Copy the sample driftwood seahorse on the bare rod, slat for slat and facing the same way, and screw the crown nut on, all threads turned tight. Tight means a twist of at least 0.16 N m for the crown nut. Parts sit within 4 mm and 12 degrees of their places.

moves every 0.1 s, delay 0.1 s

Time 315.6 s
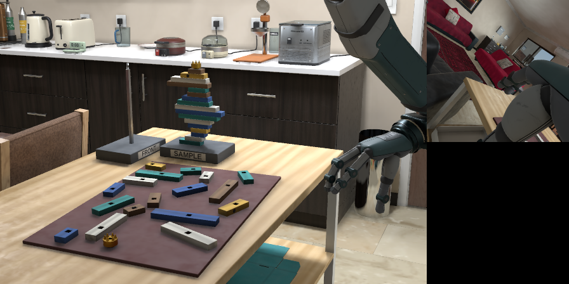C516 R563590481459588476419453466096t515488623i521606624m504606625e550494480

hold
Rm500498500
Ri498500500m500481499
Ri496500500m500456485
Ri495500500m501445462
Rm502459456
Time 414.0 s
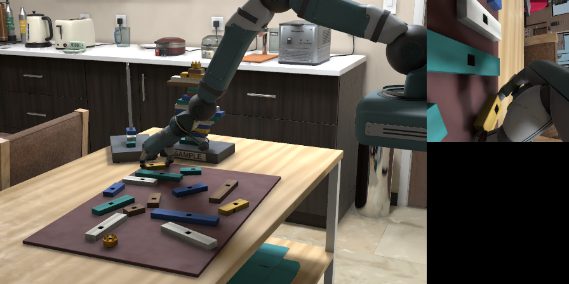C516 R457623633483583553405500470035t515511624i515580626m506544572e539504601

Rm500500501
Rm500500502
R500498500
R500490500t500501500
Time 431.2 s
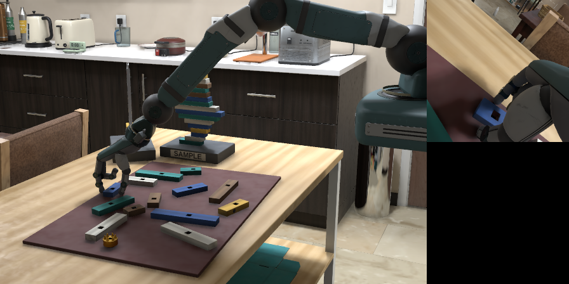C516 R435623584495599484404500529023t515520624i515574625m506543574e532514582

Ri500495500
Rt500504500i500496500
Rt501504499i501494499
Rt500502500i500498500
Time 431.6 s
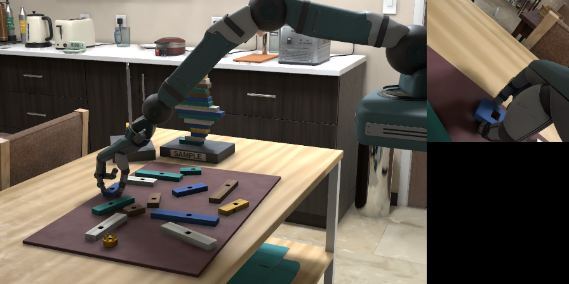C516 R434623584495599484404500529014t515526624i515567625m506543574e532514582

Rt500504499i500495499m500501499
Rt501508498i501491498m501500497
Rt501511498i502488497
Rt500509498i501490497m500500497
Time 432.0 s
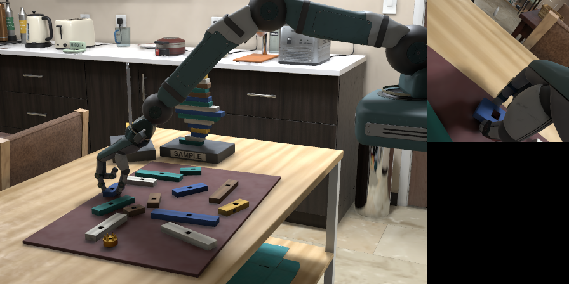C516 R434623584495599484404500529012t515527624i516566625m506543572e532514582

R500500499504494499500m500500497
R500500498512484498500t500507498i500492498m500500497
R501500497517477497500t501507499i501494499m500500497
R502499496518474498500t501506499m500500497
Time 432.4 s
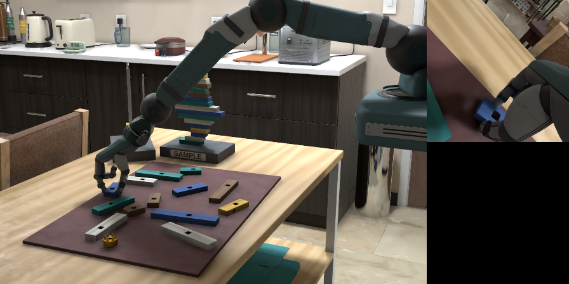C516 R435623584499600499400499509012t515527624i515566625m507543568e532514581

R503500496519474500500i501494499m500500497
R504501496519474503500t500505499i500495499m500500497
R504501496520474505500t500503499i500496499m500501498
R505501496521474507500i500497499m500501500
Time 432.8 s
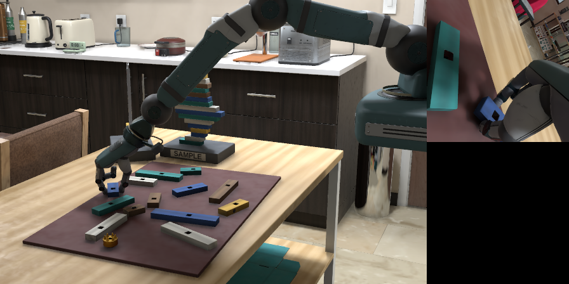C516 R436623583493597523403499474012t515527624i515566625m507543565e532513580

R506502497523474510500t500502500m500500502
R507503497525474515500m500500503
R506503497521481514500t500505499i501495499
R503501499510491507500m500500501
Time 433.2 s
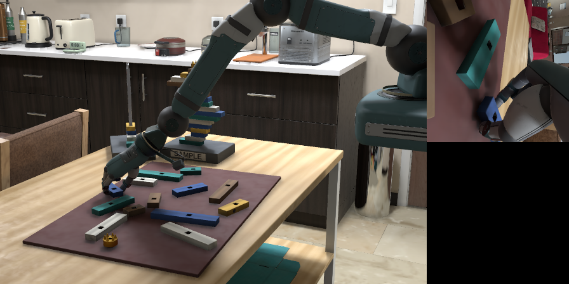C516 R437624582463580547420499439013t515526624i515566625m507544566e533511577

hold
Rm500500499
hold
hold
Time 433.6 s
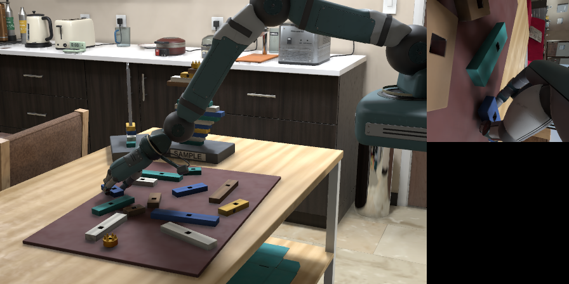C516 R437623582458576549423499436013t515527624i515566625m507544566e533511577

R500489504t500507499i501493499
R500477509500501500500t501514496i502486496
R500468518500503500500t502520494i503480494m500501499
R499463526500504500500t502520494m500501498
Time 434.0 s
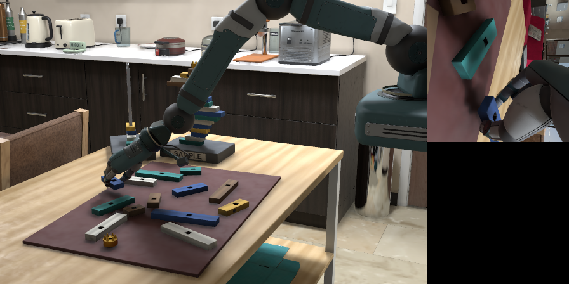C516 R437615587459576550422499438012t515528624i516565625m507544566e535504578

R499459534500505499500i503480493m500501498
R499456540500506499500t502520494m500500498
R499456544500507500500
R498458546500507500500
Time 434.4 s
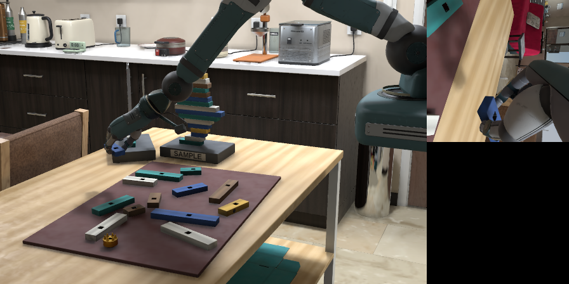C516 R437596603464576554416500445012t515528624i516565625m507545563e541493585

R498459547500507500500
R498460548500507500500
R498460548500507500500
R499462549500507500500
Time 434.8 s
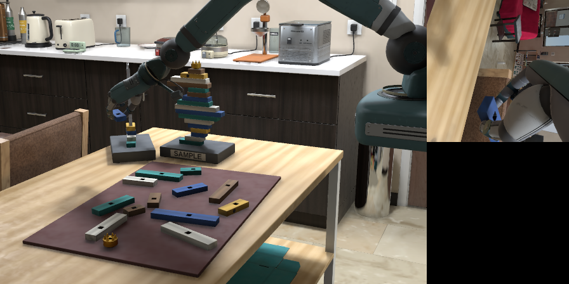C516 R436581620470576557412500453012t515528624i516565625m507545563e546488590

R499462550500508500500
R499464551500507500500
R498464551500507500500
R498466551500507500500
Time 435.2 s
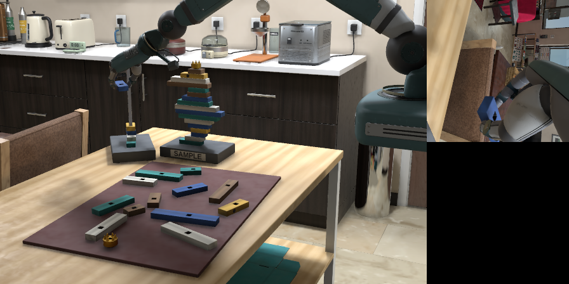C516 R435563644477577560406500465012t515528624i516565625m507545563e550486599

R498467553500507500500
R499470553500507500500
R499476550501506501500
R499483545501505501500
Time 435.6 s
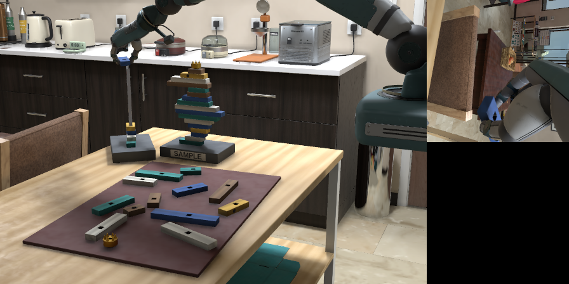C516 R434551664483577562404500473012t515528624i516565625m507545563e549489605

R499496534500504500500
R500507523500503500500
R501507513
hold
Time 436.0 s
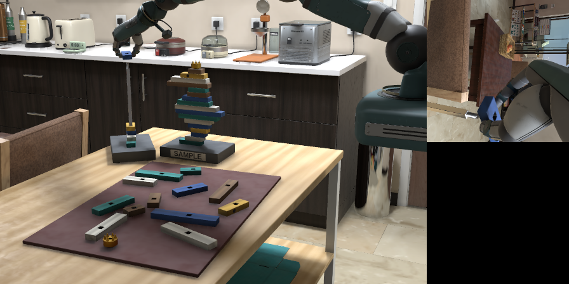C516 R434550677486577563402500479012t515528624i516565625m507545563e547498611

hold
hold
R499502501499501501500
R498505501497503502500
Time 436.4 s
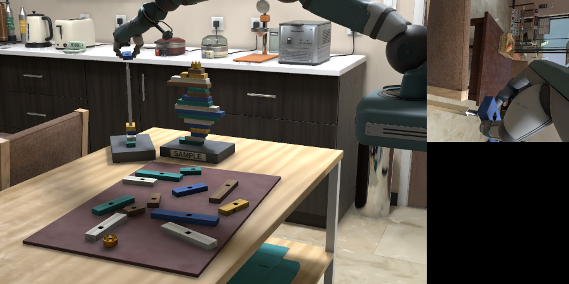C516 R434551678486577563402499479012t515528624i516565625m507545563e547499612

R499509501
R500512500
R500515500
R500515500
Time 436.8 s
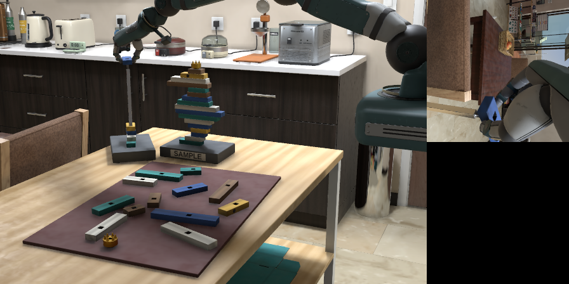C516 R434555678486578561402498481012t515528624i516565625m507545563e546501612

R500514500
R500512500
R500507500
hold
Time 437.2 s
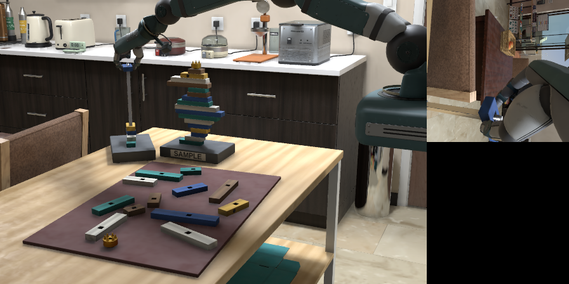C516 R434560678486578561402498481012t515528624i516565625m507545563e545502613

hold
hold
R500520500t503521493i502482494
R499540501
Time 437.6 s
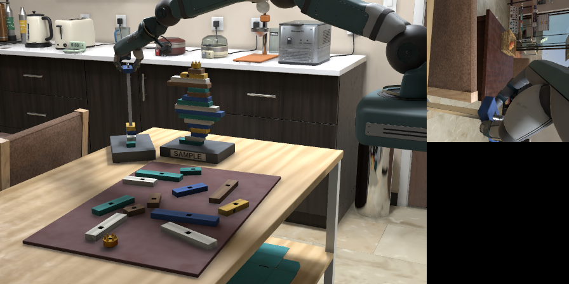C516 R434563678486578561402498481012t515528624i516565625m507545563e545503613

R499550501
R500548500
R500548500
R499548500
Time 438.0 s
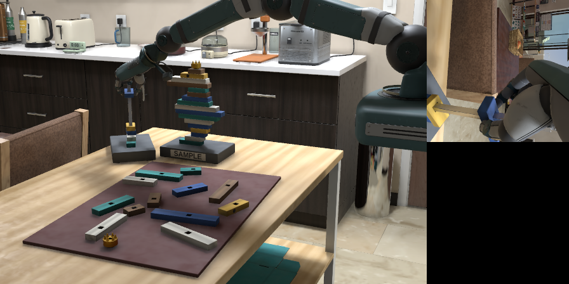C516 R434585678487578561402498481012t516528624i515565625m507545563e542513615

R499547500
R499544500
R499531500
R499514500
